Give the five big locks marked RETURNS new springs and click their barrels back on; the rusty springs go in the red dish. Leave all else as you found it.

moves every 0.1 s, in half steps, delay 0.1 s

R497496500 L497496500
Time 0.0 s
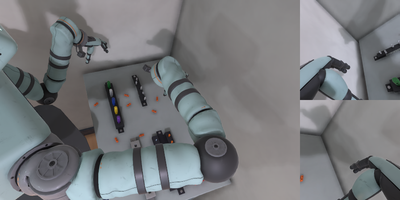C558 R536662366500600500571500571081t513490603i518589604m503590605e538600279 L457671407500600500429500429081t513510603i518411604m503410605e408687367

B498498505
B494494518
B489489534
B484485549
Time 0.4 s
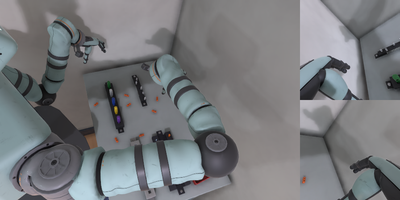C558 R533662369500600500568501573081t513490603i518589604m503590605e538600280 L453671407500600500432500427081t513510603i518411604m503410605e407687365

B480481559
B479479564
R500498497 L500498497 B479479565
B481481560
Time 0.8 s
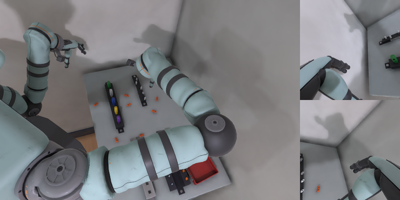C558 R517662378500600500552500586081t513490603i518589604m503590605e540600294 L430670399500600500448500414081t513510603i518411604m503410605e393687348

B484484549
B488489535
B494494518
hold
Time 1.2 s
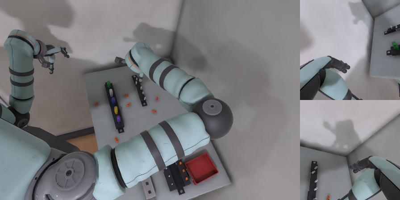C558 R508662382500600500542500591081t513490603i518589604m503590605e540600302 L420670394500600500458500409081t513510603i518411604m503410605e387687339

hold
hold
hold
hold
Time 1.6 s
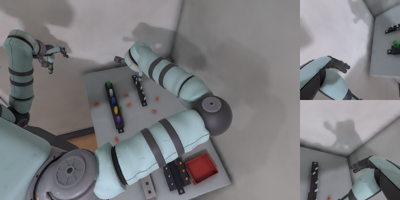C558 R508662383500600500542500591081t513490603i518589604m503590605e540600302 L420671394500600500458500409081t513510603i518411604m503410605e388687339

hold
hold
hold
hold
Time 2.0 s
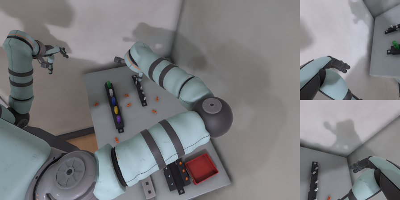C558 R508662383500600500542500591081t513490603i518589604m503590605e540600301 L420671394500600500458500409081t513510603i518411604m503410605e388687339

Li499500500m500507500
Li497500500m500525495
Li496500500m501545478
Li496500500m502545461
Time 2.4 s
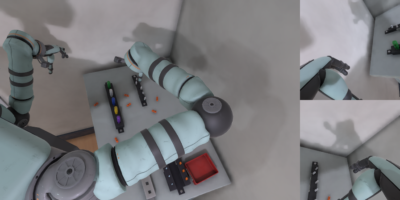C558 R508662383500600500542500591081t513490603i518589604m503590605e540600301 L420671394500600500458500409075t513510603i515411604m504435600e388687339

Li498500500m500528463
Li498500500m500510480
Lm501502494
Lm501501496
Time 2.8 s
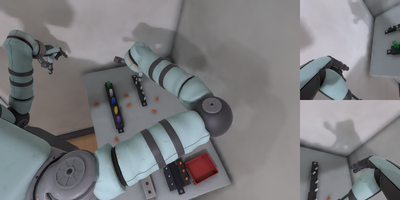C558 R508662383500600500542500591081t513490603i518589604m503590605e540600301 L420671394500600500458500409061t513511603i513411604m505463566e388687339

hold
Ri499500500m500493500 Lm500500497
Ri497500500m500474495
Ri496500500m501455478
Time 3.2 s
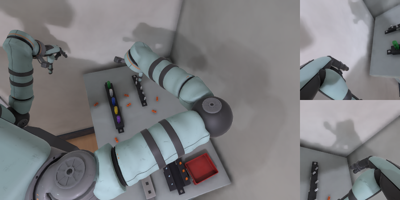C558 R508662383500600500542500591081t513490603i517589604m503581605e540600301 L420671394500600500458500409061t513511603i513411604m505464562e388687339

Ri496500500m502455461
Rm501472463
Rm500490477
Rm501498494
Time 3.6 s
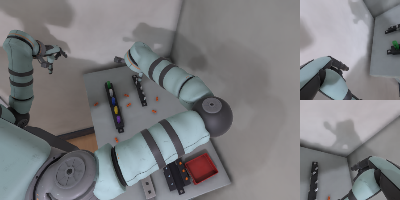C558 R508662383500600500542500591060t513490603i513588604m505537565e540600301 L420671394500600500458500409061t513511603i513411604m505464562e388687339

Rm500500497
Rt500503501i500497501 Lt500497501i500503501
R497502495499506507500t500508501i500491501m500500498 L502496499503506501500t500491501i500509501
R498506490496512515500t500511501i500488501 L507494501503512501500t500489501i500511501e477500522
R496510487492516521500t500512501i500489500 L510494502504516503500t500488500i500512500e465498534
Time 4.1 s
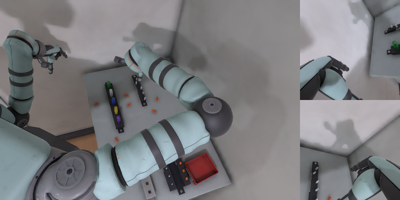C558 R508663382496600499545503589052t513494604i513581606m505537563e541601301 L420671394499600501456501410052t513505605i513418605m505464562e386687341

R495512485492520526500t500511500 L511494504506520504500t500489500i500512500e455496541
R495510485492522526500t500511500i500494499 L511496504505520502500t500488500i500512500e452492543
R495510485492524526500t500511500i500490500 L512496501504520503500t500486500i500512500e451488546
R496508487493524528500t500510500i500489500 L510494502504520503500t500488500i500512500e453484545
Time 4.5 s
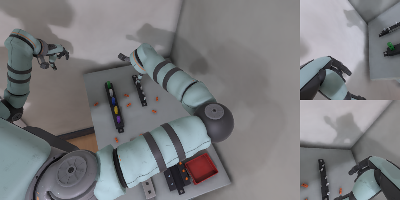C558 R507666379477597495556517581034t513508605i513571606m505537562e542604299 L423670395497600505443502418031t513492605i513432605m505464562e376686350

R496508487493524528500t500509500i500489500 L509494500504520503500t500490500i500505500e454482542
R494506487492524526500t500509500i500494500 L508496498504520503500t500493500i500505500e460482537
R492504488492524526500t500508500i500494500 L506498499504520503500t500498500i500503500e474486525
R493504490492524526500t500503499i500494499 L507496501502520504500t500501500i500502500
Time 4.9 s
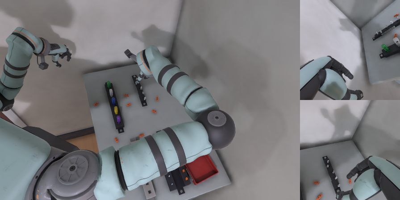C558 R506668377459591496564532570019t513517605i513560606m505536562e544606297 L425670396495600508433503426017t513481605i513440605m505464562e369683356

R496502491494524525500t501514496i502482495m500500498 L508496498502518504500t500492498i501510498m500500499
R495504489494524525500t500503499i500496499m500501500 L506498499503518505500t500498500i500501500m500500501
R493502490493524528500t501512497i501490497m500500498 L505498497503518505500t500493499i500506499m500500499
R492500493493524528500t499496501i498508502m500500501 L504498498502516504500t499502501i499496501m500500501
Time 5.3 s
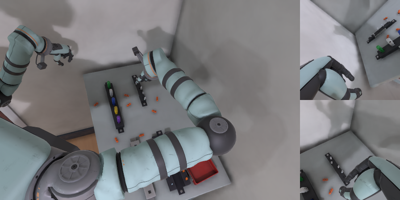C558 R504669375439580502568550554003t513527603i514549603m505537562e545611293 L427670396492599511421501438009t513477604i513446605m505464562e367681359

R492500493494524525500t499496502 L504498498504516503500t500502500
R493500495494524525500i499508502 L504498498502516504500
R493500495492524526500 L502498499502516504500
R495500494492524526500t500499500 L502498499503516505500
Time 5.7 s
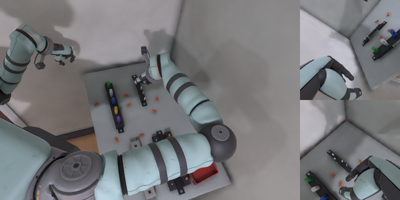C558 R502669374426566511565566538009t513524605i513555605m505537562e546614290 L428670396491599514414499448012t513478604i513443605m505464563e366680361

R495500494492524526500 L501498497503516505500
R493498495492524526500 L501498497502516504500
R493498495494524525500 L502498499502514504500
R493498495494524525500 L501498497502514504500
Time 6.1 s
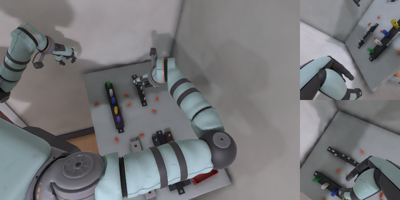C558 R501669374418553521557579524010t513523604i513555605m505537562e547616288 L429670396489598516409497458013t513478604i513443606m505464563e366679362

R493498495493524528500 L501498497503514505500
R494498496493524528500 L502498499501514506500
R496498497492524526500 L502498499500514504500e506496504
R496500495492524526500 L501498497502514504500
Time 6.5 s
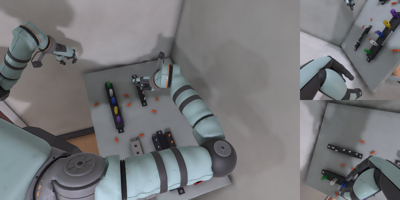C558 R500669373414536536541591509010t513523604i513555605m505537562e548621284 L430671396487597519405493469013t513478604i513443606m505464563e366678364

R496500495492524526500 L501498497502514504500
R496498495492524526500 L501496497502514504500
R496498495492524526500 L502496499502514504500
R497500495492524526500 L502498499502512504500
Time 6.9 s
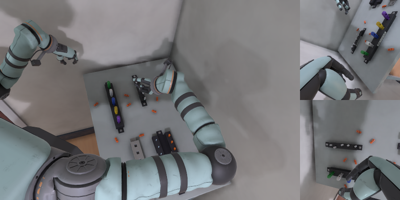C558 R499669373416521550523597497010t513523604i513555605m505537562e548624280 L431671396486597522403491480013t513478604i513443606m505464563e366676365

R497498495494524525500 L502498499503512505500
R497500495493522528500 L504496498503512505500
R497500495493522528500 L504496498502512504500
R496500495492524526500 L504496498502512504500e510498502
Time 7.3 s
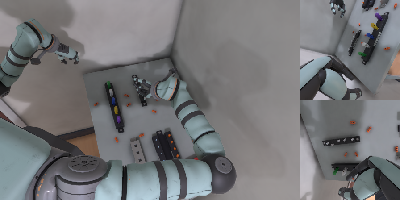C558 R499669373422509562504599490010t513523604i513555605m505537562e548627277 L431671396485596524402488488013t513478604i513443606m505464563e366675366

R495500494492524526500 L504494498502512504500
R497500493492524526500 L504494498502512504500
R496500495491524527500 L504496498504512503500
R494502496491522527500 L506496499504510503500
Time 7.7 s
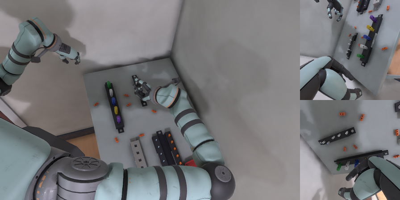C558 R500669372436498577479597485010t513523604i513555605m505537562e548630272 L433670396484595528401484498013t513478604i513443606m505464563e368674368

R493502495492522526500 L506496499502510504500
R491504495491524524500 L508494498502510504500
R491502495490524525500 L508494498502510504500
R489502496489524528500 L508494498502510504500
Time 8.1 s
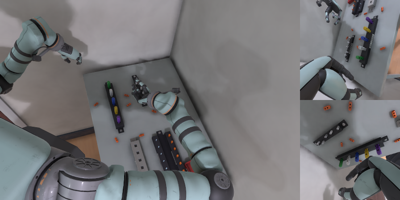C558 R499670372452493587458589484010t513523604i513555605m505537562e548633268 L435670397484594530402482505013t513478604i513443606m505464563e370672369

R487504495491522527500 L510494498502508504500
R483504497490522525500 L511496499502508504500
R482504500488522526500 L511496499501508502500
R480504501488522526500 L512494497501508502500e519498502
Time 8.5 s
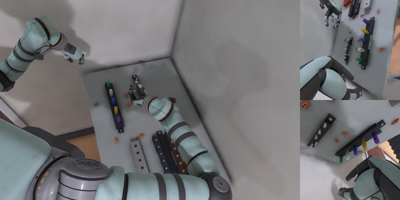C558 R497671372467492594440579486010t513523604i513555605m505537562e548634267 L437670397483593532403479511013t513478604i513443606m505464563e371671371

R478506500487522524500 L512494497502508504500e521496501
R476504500485522525500 L513494498500506504500
R473504504485520525500 L513494498499506503500
R469506504485520525500 L513496498499506503500
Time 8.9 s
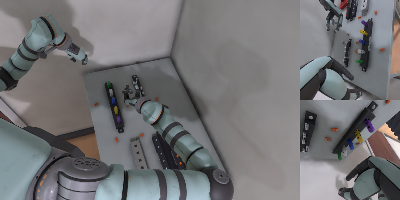C558 R493674372487498599422562491010t513523604i513555605m505537562e548629273 L441669396482592534404476516013t513478604i513443606m505464563e376669372

R469506504483520526500 L515496499500506504500
R467506505483520526500 L515496499500504504500
R467506505483522524500 L514498498499504503500
R465506506482522522500 L514498498497506504500
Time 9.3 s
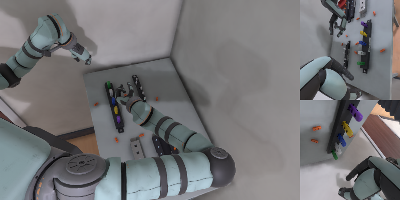C558 R487676374502509600410545498010t513523604i513555605m505537562e547623284 L445669397481592534406473520013t513478604i513443606m505464563e379667373

R463508506482520522500 L515498499497506504500
R460508508482520522500 L516498501498506505500
R460510510482522522500 L516498501498506505500
R462510509481524520500 L516500501495506504500
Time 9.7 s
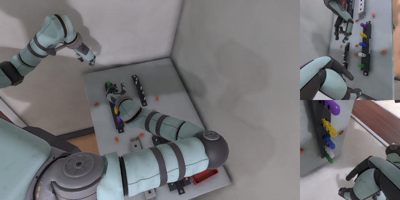C558 R480679376515524596405529508010t513523604i513555605m505537562e544625295 L449669397479592533408469525013t513478604i513443606m505464563e383664374

R462510509480524518500 L516502501495508504500
R465510510482526518500 L517504503495510507500
R467510514484528517500 L518504505495510507500
R470508516485530516500 L518504505494512505500
